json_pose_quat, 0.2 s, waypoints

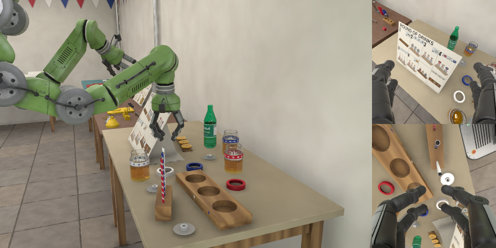R 535 -43 235, 6 13 -99, -91 41 0, 24, tips 18 -20 147, 18 20 147, -18 20 146, -18 -20 147. L 478 308 418, 63 44 -64, 58 -82 0, 126, tips 18 74 147, 18 -74 147, -18 -74 147, -18 74 147. Base. Camera 235 -1042 543, 33 91 -25, 94 -35 -1
{"right": {"position": [0.535, -0.043, 0.235], "rotation": [0.060, -0.542, 0.837, 0.037], "gripper": 0.024, "thumb": [0.018, -0.020, 0.147], "index": [0.018, 0.020, 0.147], "middle": [-0.018, 0.020, 0.146], "ring": [-0.018, -0.020, 0.147]}, "left": {"position": [0.478, 0.308, 0.418], "rotation": [0.127, -0.863, -0.274, -0.405], "gripper": 0.126, "thumb": [0.018, 0.074, 0.147], "index": [0.018, -0.074, 0.147], "middle": [-0.018, -0.074, 0.147], "ring": [-0.018, 0.074, 0.147]}, "base": [0.000, 0.000, 0.000]}

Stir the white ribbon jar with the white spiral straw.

{"right": {"position": [0.537, -0.044, 0.235], "rotation": [0.057, -0.544, 0.836, 0.039], "thumb": [0.018, -0.021, 0.147], "index": [0.018, 0.020, 0.146], "middle": [-0.018, 0.020, 0.147], "ring": [-0.018, -0.021, 0.146]}, "left": {"position": [0.479, 0.309, 0.418], "rotation": [0.122, -0.863, -0.280, -0.403]}, "base": [-0.015, -0.001, -0.021]}
